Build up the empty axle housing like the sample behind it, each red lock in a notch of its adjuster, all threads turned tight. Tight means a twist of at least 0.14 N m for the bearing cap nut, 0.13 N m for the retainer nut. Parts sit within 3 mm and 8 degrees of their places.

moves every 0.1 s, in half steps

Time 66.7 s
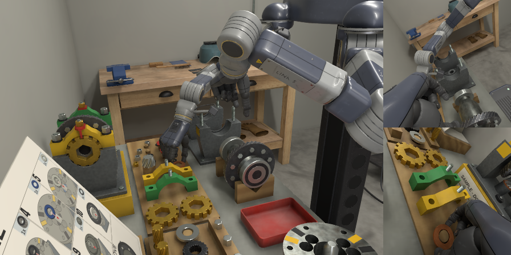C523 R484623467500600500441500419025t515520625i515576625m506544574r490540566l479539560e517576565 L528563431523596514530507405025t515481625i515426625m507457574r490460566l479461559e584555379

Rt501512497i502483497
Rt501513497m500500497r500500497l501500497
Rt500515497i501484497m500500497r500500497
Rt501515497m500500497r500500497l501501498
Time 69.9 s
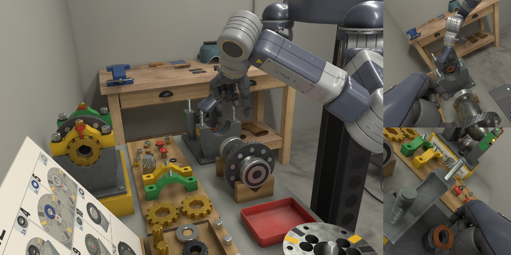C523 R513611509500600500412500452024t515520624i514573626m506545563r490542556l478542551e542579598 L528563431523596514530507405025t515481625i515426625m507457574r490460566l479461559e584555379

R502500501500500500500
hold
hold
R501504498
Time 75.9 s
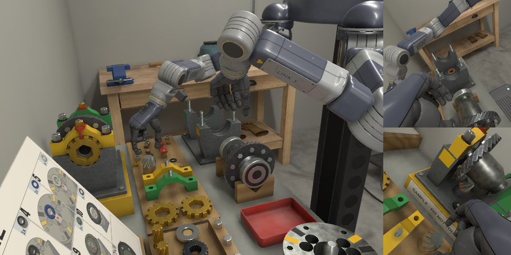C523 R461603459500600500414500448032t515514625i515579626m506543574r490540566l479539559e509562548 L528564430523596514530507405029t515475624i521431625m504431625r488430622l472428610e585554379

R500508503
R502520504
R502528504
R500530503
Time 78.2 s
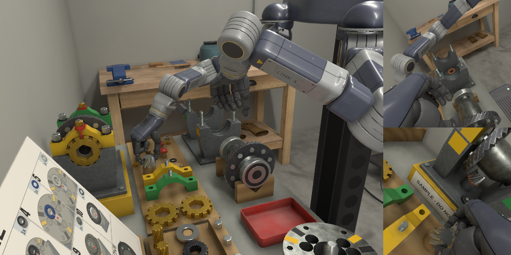C523 R461613459500600500415500448018t515523624i516568626m507544570r490540562l479539556e511567548 L528564430523596514530507405029t515475624i521431625m504431625r488430622l472428610e585554379

R503500503m500500497r500500497l500500498
Rm500500497r500500497l500500498
Rm500500497r500500497l500500498
R503488503
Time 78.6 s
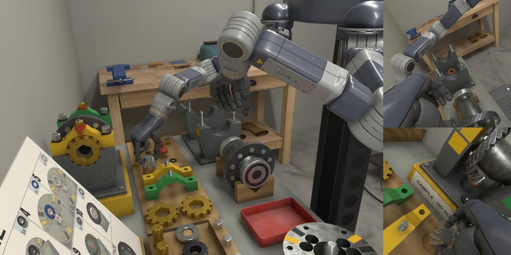C523 R461613459500600500415500448018t515523624i516568626m507544566r490540559l479540553e511567548 L528564430523596514530507405029t515475624i521431625m504431625r488430622l472428610e585554379

R503470503m500500497r500501498l500501498e493482499
R503450503e489474501
R503438503e488472498 Le500492497
R508436509i501485495m500501499r499501499l500501499e490474502
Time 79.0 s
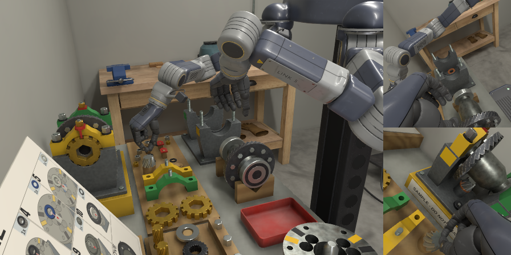C523 R461602460500600500415500448000t517539621i518550620m507544564r490541557l479540552e509563548 L528564430523596514530507405029t515475624i521431625m504431625r488430622l472428610e585553378

R516426518500502500500t500508498i500492498e490470512
R528426531t498492504i497511505m499500511r500499509l500498508
R525454526t499495503i499508504
Rt499499502i499504503m500500508
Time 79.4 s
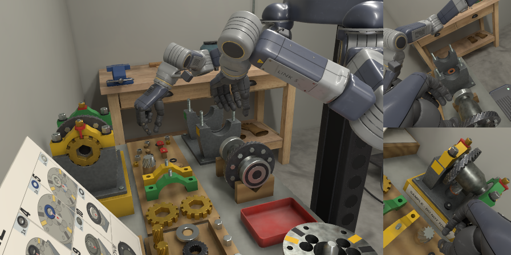C523 R466591464500600500414500448001t515534624i516557625m506543572r490540564l478539558e507558553 L528564430523596514530507405029t515475624i521431625m504431625r488430622l472428610e586553378

R503498503t500504501
Ri500496500
Rt500501500i500498500
R498510499t500489500i499512500
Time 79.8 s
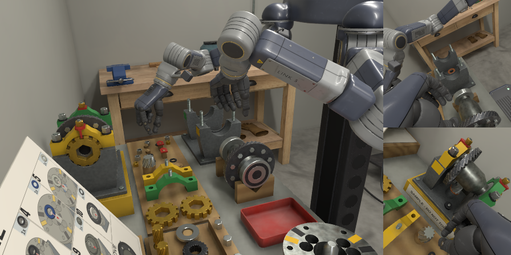C523 R466591464500600500414500448000t515537624i516555625m506544574r490540566l478539559e507558552 L528564430523596514530507405029t515475624i521431625m504431625r488430622l472428610e585553378

R492526494t500480500i499522500
R487540487t500479500i499522500
R483550483
R484546484
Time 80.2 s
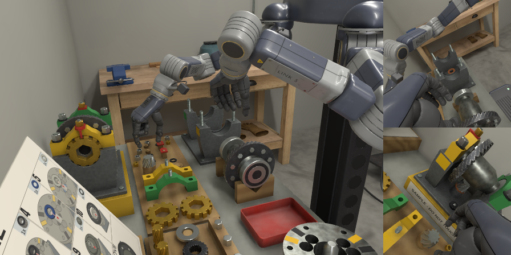C523 R462600461500600500414501448031t515515624i515578626m506544574r490540566l478539559e508561549 L528564430523596514530507405029t515475624i521431625m504431625r488430622l472428610e585553378

R491534490
R497516495
hold
hold
hold
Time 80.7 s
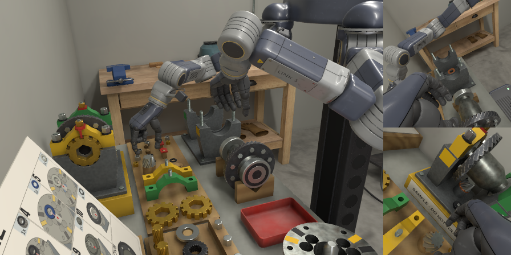C523 R461604459500600500414500448032t515514624i515579626m506544574r490540566l478539559e509563547 L528564430523596514530507405029t515475624i521431625m504431625r488430622l472428610e586553378

hold
R502512504500498500500
R502526504
R500530503e503508503
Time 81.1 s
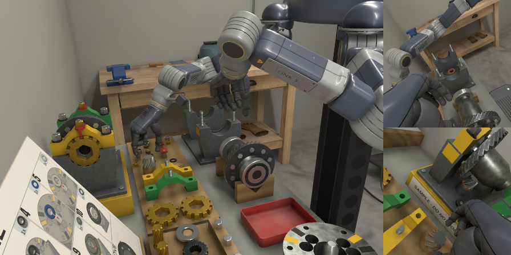C523 R461607459500600500415500447032t515514624i515579626m506544574r490540566l478539559e510565548 L528564430523596514530507405029t515475624i521431625m504431625r488430622l472428610e586553378

R500528503
R500526503
R503524503
hold
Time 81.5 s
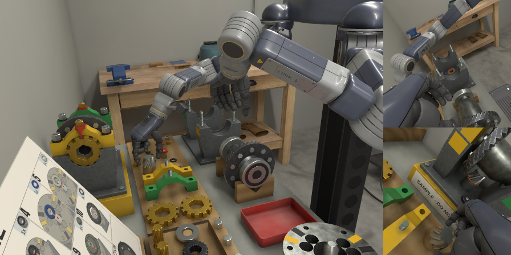C523 R461613460500600500415500448032t515514624i515579626m506544574r490540566l478539559e510567548 L528564430523596514530507405029t515475624i521431625m504431625r488430622l472428610e585553378

hold
R502498501
hold
Rt500505500i500496500
Rt500506500i500495500
Ri500494500
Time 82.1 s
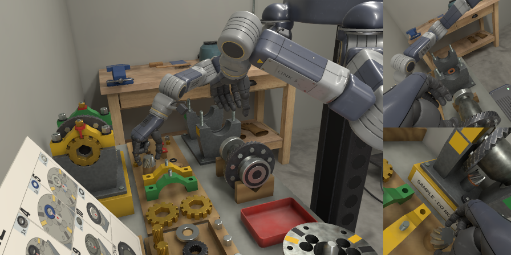C523 R461613459500600500415500448027t515518624i515576626m506544574r490540566l478539559e511567548 L528564430523596514530507405029t515475624i521431625m504431625r488430622l472428610e585553378

Rt500504500i500494500
Rt500504500i500494500
Rt500504500i500494500
Rt500504500i500499500
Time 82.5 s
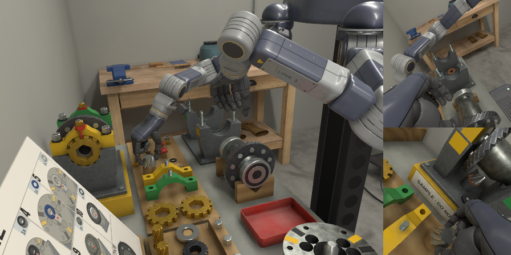C523 R461613459500600500415500448020t515522625i515571626m506544574r490540566l478539559e511567548 L528564430523596514530507405029t515475624i521431625m504431625r488430622l472428610e585553378

Ri500494498
Rt501512497i502485496m500500498r500500498l501501498
Rt502520494i503477493m500500497r500500497
Rt502522494i504476493m500500497r500500497l501501497
Rt502522494i504476493m500500497r500500497
Rm500500497r500500497l500500498
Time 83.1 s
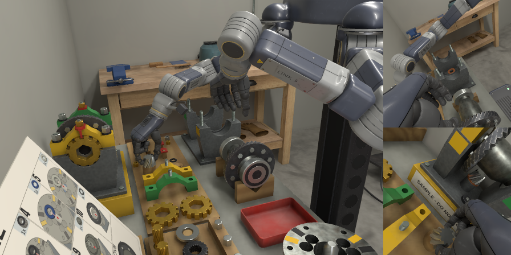C523 R461613459500600500415500448018t515524624i515569625m507544571r490540563l479540557e511567548 L528564430523596514530507405029t515475624i521431625m504431625r488430622l472428610e585553378

Rm500500497r500500497l500500498
Rm500500497r500500497l500500498
hold
R503498503m500500497r500501497l500501498
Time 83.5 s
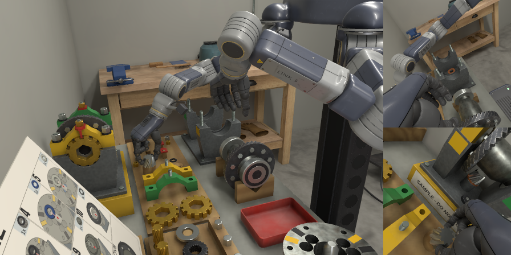C523 R461613459500600500415500448018t515524624i516569626m507544567r490540559l479540554e511567548 L528564430523596514530507405029t515475624i521431625m504431625r488430622l472428610e585553378

R503496503
R503494503m500500497l500501498
R503492503m500501498r499501499
R503490503
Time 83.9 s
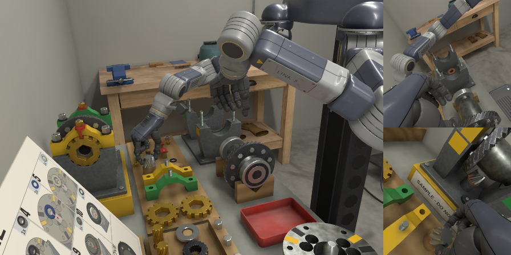C523 R461613460500600500415500448018t515524624i516569626m507545563r490541557l478541551e510567548 L528564430523596514530507405029t515475624i521431625m504431625r488430622l472428610e585553378

R503488503
R502486504r500502499
R500482503
R500480503
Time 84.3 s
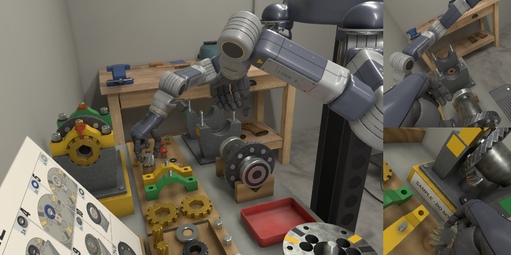C523 R461611460500600500415500448018t515524624i516569626m507545563r490543556l478541551e510566548 L528564430523596514530507405029t515475624i521431625m504431625r488430622l472428610e586553378

R502482501
R502488501
R502492501
hold
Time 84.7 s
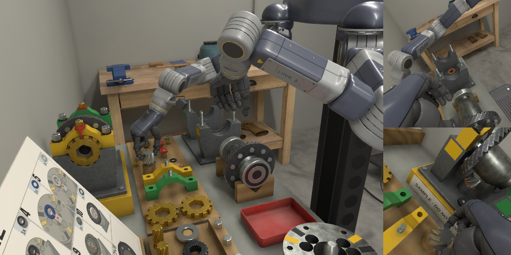C523 R461609459500600500415500448018t515524624i516568626m507545563r490543556l478541551e510565548 L528564430523596514530507405029t515475624i521431625m504431625r488430622l472428610e586553378

hold
R502492504
R502490504
R503488503
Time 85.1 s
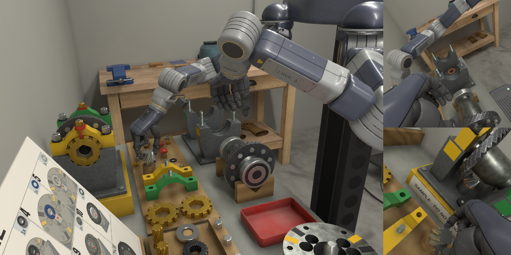C523 R461608460500600500415500448018t515524624i516568626m507545563r490543556l478541551e510565548 L528564430523596514530507405029t515475624i521431625m504431625r488430622l472428610e585553378

R503486503
R502484501
R502484501
hold
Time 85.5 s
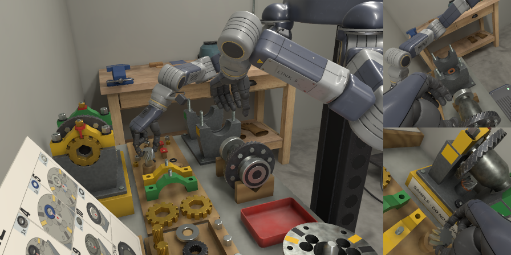C523 R461606459500600500415500448018t515524624i516568626m507545563r490543556l478541551e509564548 L528564430523596514530507405029t515475624i521431625m504431625r488430622l472428610e586553378

R503494503t503522493l500501500
hold
hold
hold
hold
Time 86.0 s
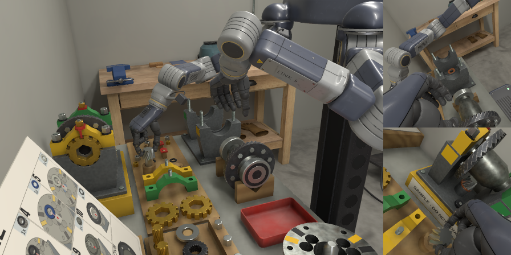C523 R461606460500600500415500448018t516524624i516569626m507545563r490543556l478542551e509564548 L528564430523596514530507405029t515475624i521431625m504431625r488430622l472428610e585553378

hold
hold
R502496504
hold
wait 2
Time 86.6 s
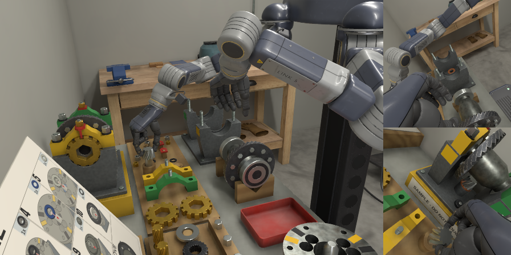C523 R461606460500600500415500448018t516524624i516569626m507545563r490543556l478542551e509564548 L528564430523596514530507405029t515475624i521431625m504431625r488430622l472428610e585553378

R503484503
R503470503
R505460504e493478502
R509458508e493478505
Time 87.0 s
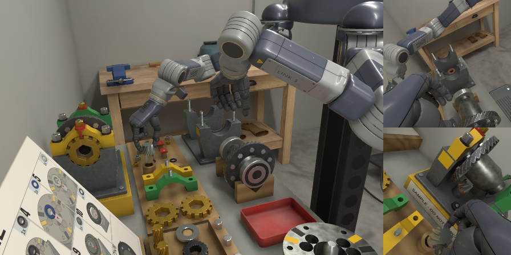C523 R461601460500600500415500447017t516524624i516568626m507545563r490543556l478542551e508562548 L528564430523596514530507405029t515475624i521431625m504431625r488430622l472428610e586553378

R521450522e495484519
R536444535500502500500e497488532
R545446545e500492541
R552452551500502500500e501494545
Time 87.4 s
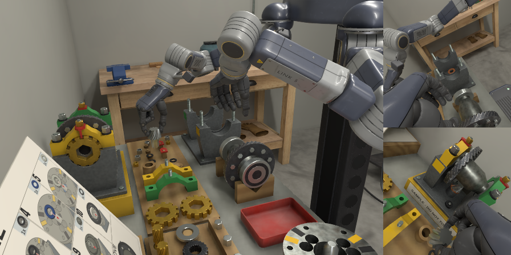C523 R467591465500600500414500448017t516524624i516568626m507545563r490543556l478542551e508559555 L528564430523596514530507405029t515475624i521431625m504431625r488430622l472428610e586553378

R555460556e504496548
R558466556e507498548
R559472557e510502545
R561476558501502498500e511504546
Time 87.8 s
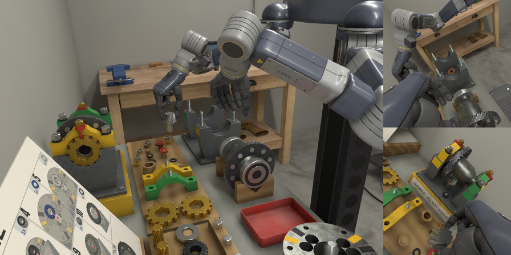C523 R480583478499600500414499449017t516524624i516568626m507545563r490543556l478542551e510559566 L528564430523596514530507405029t515475624i521431625m504431625r488430622l472428610e586553378

R561480558e513504547
R561484558
R561490561501502498500
R562498560
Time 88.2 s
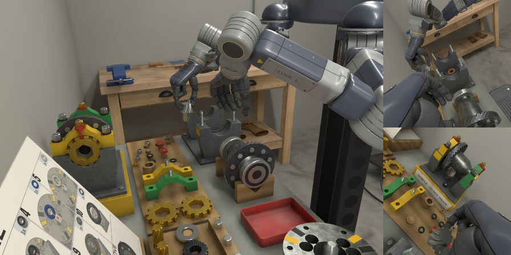C523 R493580491499600500413499450017t516524624i516568626m507545563r490543556l478542551e514561576 L528564430523596514530507405029t515475624i521431625m504431625r488430622l472428610e585553378

R562506560
R561516558498502499500e538524552
R556530554e546530554
R550544549501502498500e553538549
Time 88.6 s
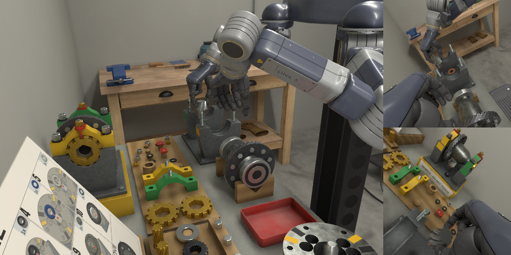C523 R506584503499600499413499451017t516524624i516568626m507545563r490543556l478542551e522567587 L528564431523596514530507405029t515475624i521431625m504431625r488430622l472428610e585553378

R539558538e558542543
R528564526e560542537
R518556515e549532525
R511542506e531520516
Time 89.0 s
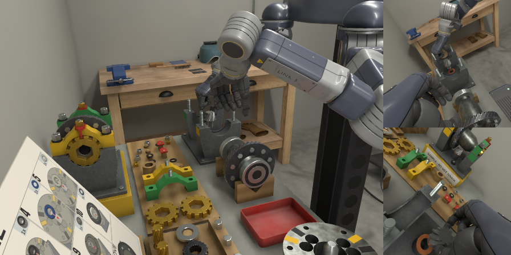C523 R512597509500600500412500452017t516524624i516568626m507545563r490543556l478542551e535576595 L528564431523596514530507405029t515475624i521431625m504431625r488430622l472428610e585553378

R503522503
R502504501
hold
hold
